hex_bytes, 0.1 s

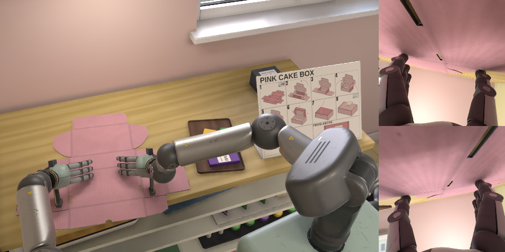R -132 1036 965, -36 61 70, -92 -13 -36, 126, tips 0 -76 144, 23 73 147, 0 74 146, -23 74 146. L -375 1036 916, 9 61 78, -99 15 0, 126, tips 0 81 143, 23 -74 147, 0 -74 146, -23 -74 146. Base. Camera 1920, 2 67 75, 100 -3 0

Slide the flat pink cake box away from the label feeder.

83D7F77B57E387F7D90008008008008008008008008008008008008008837B878979086B79D0BC8007E380A800800800800800800800800800800800800
